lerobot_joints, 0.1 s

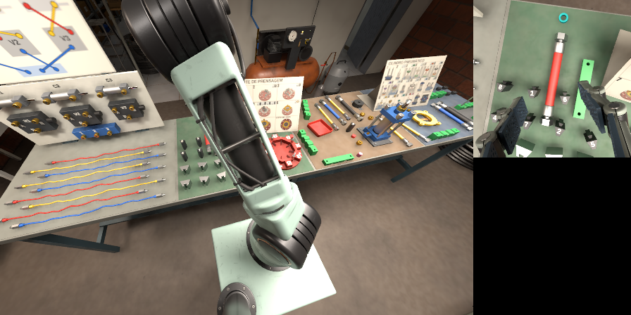R joints -38 33 -42 91 36 51 140, 621 104 253, 27 12 -95, 40 -92 0, 73. Torso joints 440. Base. Camera -10 116 705, 56 -15 -82, -26 -97 0
{"j1.pos": -37.6, "j2.pos": 33.3, "j3.pos": -42.2, "j4.pos": 91.3, "j5.pos": 36.5, "j6.pos": 50.9, "j7.pos": 139.7, "grip.pos": 53, "t1.pos": 439.8, "forward.pos": 0.0, "left.pos": 0.0, "turn_left.pos": 0.0}

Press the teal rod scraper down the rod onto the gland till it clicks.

{"j1.pos": -37.6, "j2.pos": 33.3, "j3.pos": -42.2, "j4.pos": 91.3, "j5.pos": 36.5, "j6.pos": 50.9, "j7.pos": 139.6, "grip.pos": 53, "t1.pos": 439.8, "forward.pos": 0.0, "left.pos": -0.2, "turn_left.pos": 0.0}
